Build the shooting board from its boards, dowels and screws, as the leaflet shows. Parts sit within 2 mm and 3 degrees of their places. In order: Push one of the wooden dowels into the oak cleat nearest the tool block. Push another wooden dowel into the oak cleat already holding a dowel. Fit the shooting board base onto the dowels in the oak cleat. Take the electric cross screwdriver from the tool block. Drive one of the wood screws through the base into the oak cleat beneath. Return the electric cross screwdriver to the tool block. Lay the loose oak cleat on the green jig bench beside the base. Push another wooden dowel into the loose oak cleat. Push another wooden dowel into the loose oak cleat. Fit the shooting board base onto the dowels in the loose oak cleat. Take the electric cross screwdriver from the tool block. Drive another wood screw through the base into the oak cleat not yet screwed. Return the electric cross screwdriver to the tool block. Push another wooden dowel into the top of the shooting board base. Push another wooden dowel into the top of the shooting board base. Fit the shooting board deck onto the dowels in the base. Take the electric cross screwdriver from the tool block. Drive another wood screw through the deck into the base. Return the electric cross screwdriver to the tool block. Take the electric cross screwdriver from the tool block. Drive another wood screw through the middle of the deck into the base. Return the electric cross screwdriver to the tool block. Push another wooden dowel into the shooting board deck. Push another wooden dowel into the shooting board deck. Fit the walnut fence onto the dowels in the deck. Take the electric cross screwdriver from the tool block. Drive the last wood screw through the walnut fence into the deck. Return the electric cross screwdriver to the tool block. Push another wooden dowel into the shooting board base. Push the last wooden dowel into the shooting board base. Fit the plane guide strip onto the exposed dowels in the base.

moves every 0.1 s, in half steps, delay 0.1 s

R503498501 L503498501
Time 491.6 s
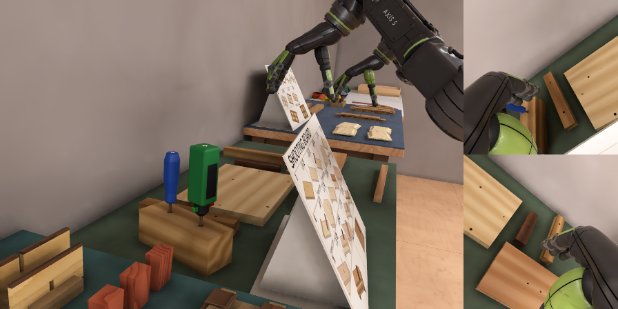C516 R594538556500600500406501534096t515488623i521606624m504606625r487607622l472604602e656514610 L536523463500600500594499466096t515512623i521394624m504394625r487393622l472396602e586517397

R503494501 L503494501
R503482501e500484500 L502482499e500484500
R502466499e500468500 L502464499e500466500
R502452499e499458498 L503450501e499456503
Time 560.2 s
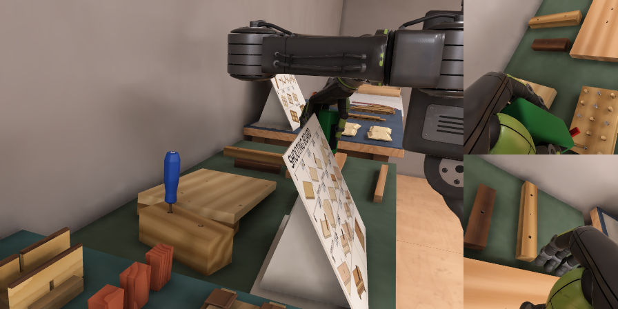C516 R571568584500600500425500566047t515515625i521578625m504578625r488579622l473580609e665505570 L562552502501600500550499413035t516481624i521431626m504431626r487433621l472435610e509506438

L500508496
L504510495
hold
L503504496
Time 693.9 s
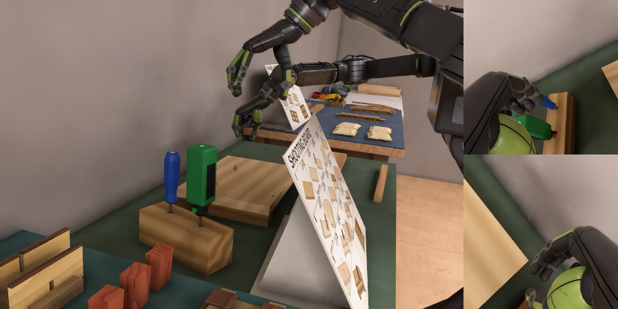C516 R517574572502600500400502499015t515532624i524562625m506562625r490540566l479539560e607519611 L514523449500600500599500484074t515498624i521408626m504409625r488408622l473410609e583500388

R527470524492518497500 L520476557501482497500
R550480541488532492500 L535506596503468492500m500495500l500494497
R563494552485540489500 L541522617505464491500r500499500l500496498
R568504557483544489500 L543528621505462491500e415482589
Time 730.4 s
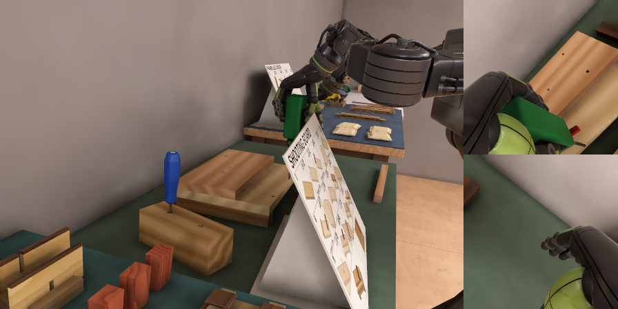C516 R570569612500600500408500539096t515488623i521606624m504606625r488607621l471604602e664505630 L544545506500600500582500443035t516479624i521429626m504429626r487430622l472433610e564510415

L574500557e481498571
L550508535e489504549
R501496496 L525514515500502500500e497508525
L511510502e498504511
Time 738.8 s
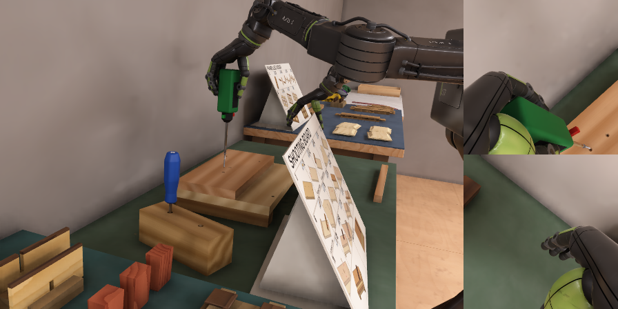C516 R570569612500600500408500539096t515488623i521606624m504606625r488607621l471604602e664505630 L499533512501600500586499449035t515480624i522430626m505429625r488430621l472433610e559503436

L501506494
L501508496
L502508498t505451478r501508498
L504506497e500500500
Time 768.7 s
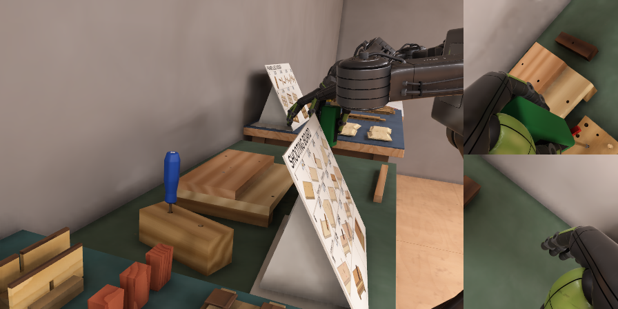C516 R570569612500600500408500539096t515488623i521606624m504606625r488607621l471604602e663505630 L567553522500600498581499442035t517480624i523430625m505429625r488430621l472433609e560516437

L504504497
L503494495
L503484495
L502468498
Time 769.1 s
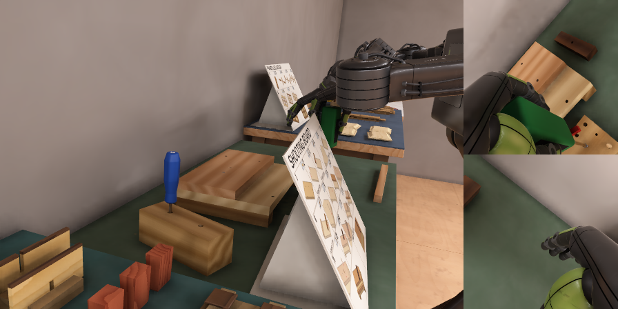C516 R570569612500600500408500539096t515488623i521606624m504606625r488607621l471604602e663505630 L568553522500600498581499442035t517480624i523430625m505429625r488430621l472433609e560516437

L502456498
L504450497
L504452497
L502458498
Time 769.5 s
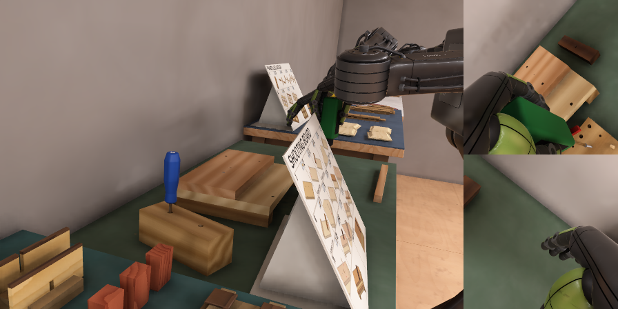C516 R570569612500600500408500539096t515488623i521606624m504606625r488607621l471604602e663505630 L568545522500600498581499442035t517480624i523430625m505429625r488430621l472433609e559512438

L500466498
L502480498
L502490498
hold
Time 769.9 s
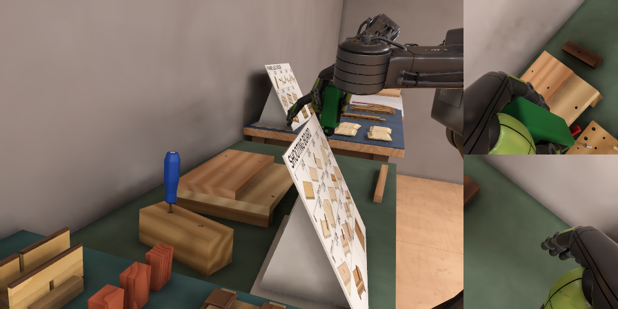C516 R570569612500600500408500539096t515488623i521606624m504606625r488607621l471604602e663505630 L568539522500600498581499442035t517480624i523430625m505429625r488430621l472433609e559508439

hold
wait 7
L489482498e500484498
L471468499
L437456500500498502500
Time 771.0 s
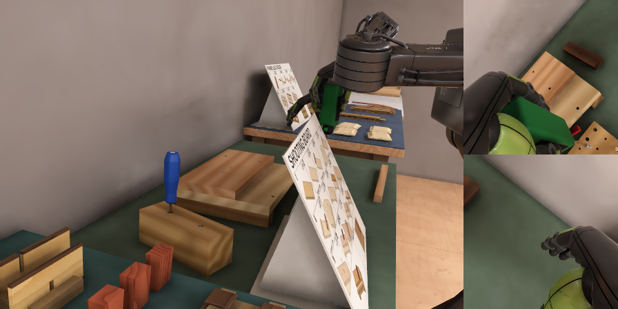C516 R570569612500600500408500539096t515488623i521606624m504606625r488607621l471604602e663505630 L565536522500600498581499442035t517480624i523430625m505429625r488430621l472433609e559506438

L406452500500496502500
L392448499500496500500
L390450499500496500500
L388464501
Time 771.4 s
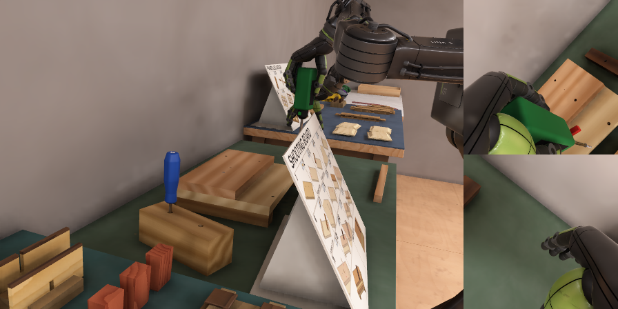C516 R570569612500600500408500539096t515488623i521606624m504606625r488607621l471604602e663505630 L546527522501600498583498444035t517480624i523430625m505429625r488430621l472433609e559503436

L386480502500498502500e500486510
L384500502500496502500
L384512500
L394516500501496504500
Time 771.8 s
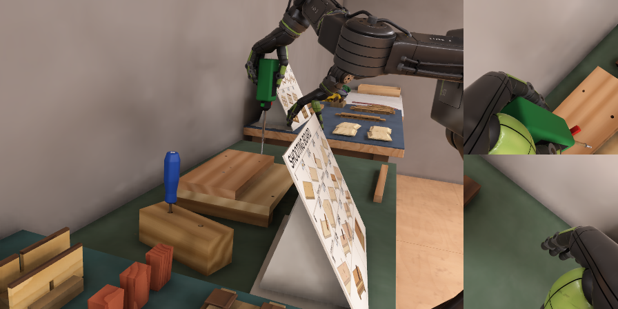C516 R570569612500600500408500539096t515488623i521606624m504606625r488607621l471604602e664506630 L517526523501600498584498445035t517480624i523430625m505429625r488430621l472433609e559501440

L408516500
L441520501502498502500
L474522501
L494514499
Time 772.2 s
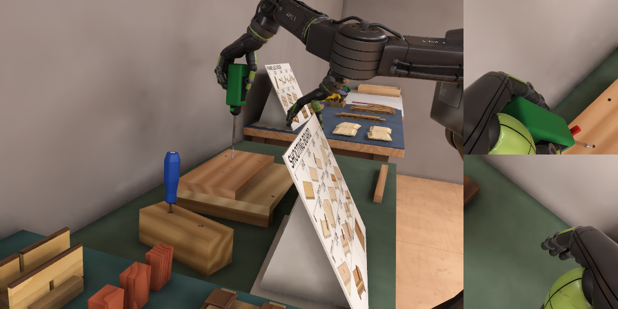C516 R570569612500600500408500539096t515488623i521606624m504606625r488607621l471604602e664506630 L504530523501600498585498447035t517480624i523430625m505429625r488430621l472433609e559502445

hold
hold
hold
hold
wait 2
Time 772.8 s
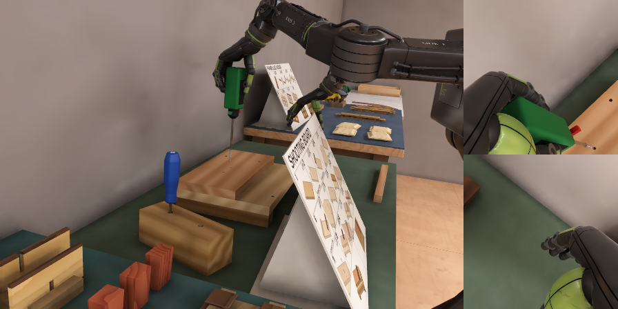C516 R570569612500600500408500539096t515488623i521606624m504606625r488607621l471604602e664506630 L503532523500600498585499447035t517480624i523430625m505429625r488430621l472433609e559503445

L504498497
L504502497
L504506497
L504508499
L504508497
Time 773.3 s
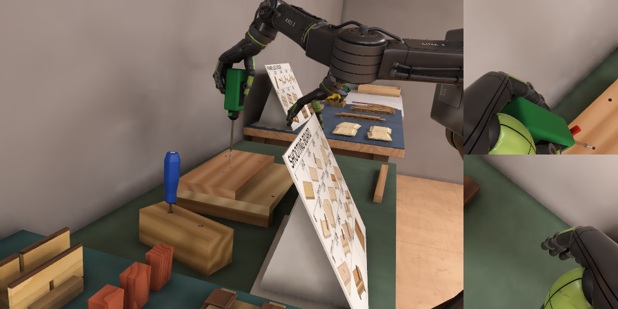C516 R570569612500600500408500539096t515488623i521606624m504606625r488607621l471604602e664506630 L503533523500600498585499447035t517480624i523430625m505429625r488430621l472433609e559504445

L504506497
L504506497
L504506497
L501506496
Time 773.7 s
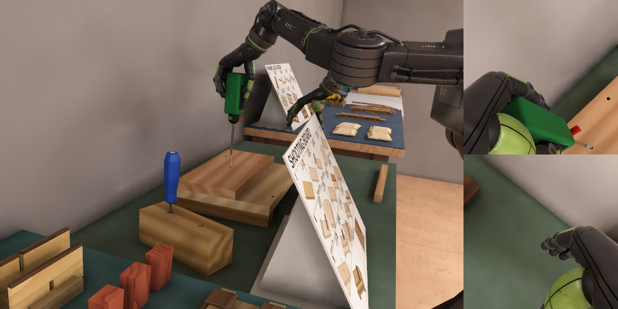C516 R570569612500600500408500539096t515488623i521606624m504606625r488607621l471604602e664506630 L504536523500600498585499447035t517480624i523430625m505429625r488430621l472433609e559506444

L501506496
L502508498
L504508497
L504506497
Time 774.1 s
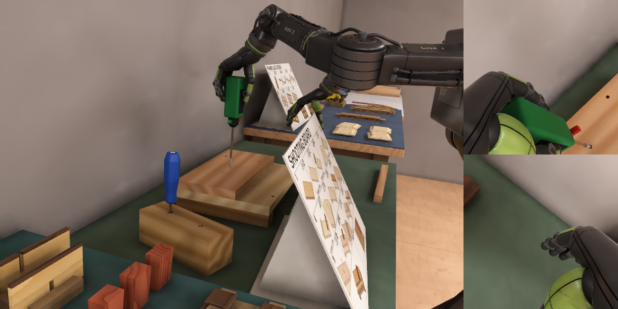C516 R570569612500600500408500539096t515488623i521606624m504606625r488607621l471604602e664506630 L503538523500600498585499447035t517480624i523430625m505429625r488430621l472433609e559507444

L502506498e500500502
L502506498e500500502
L504506497e499500504
L504508497
